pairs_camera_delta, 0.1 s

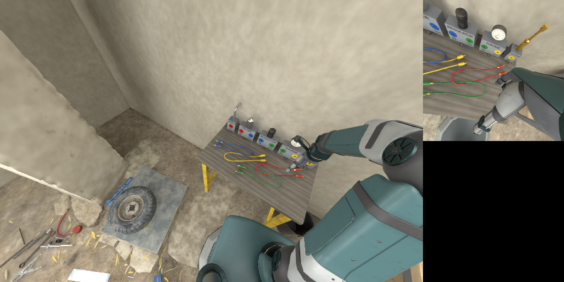R 396 135 697, -47 70 54, 73 -5 69, 72, tips 15 -12 123, 15 106 123, 6 43 74. Base. Camera 856, 0 -61 -79

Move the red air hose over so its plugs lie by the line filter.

position x=-1 y=+0 z=+1 rotation rx=+0.0 ry=-0.3 rz=-0.4 grip=-3 thumb thumb_x=+0 thumb_y=+3 thumb_z=+1 index index_x=+0 index_y=-3 index_z=+1 middle middle_x=+0 middle_y=+0 middle_z=+1 | base forward=+0 left=+0 turn_left=+0.0
